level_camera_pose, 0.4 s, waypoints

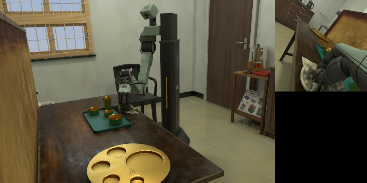R -90 440 1271, -3 95 -30, -9 -30 -95, 0, tips 19 45 149, 30 60 150, 8 61 149, -14 52 68. Base. Camera 1185, -1 25 97, 100 5 0
R477610568497595470491470405000t500500500i500500500m500500500r500500500 B500500500

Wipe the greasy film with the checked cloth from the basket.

R486611548497595469491469405000t505538482i496482492m498484491
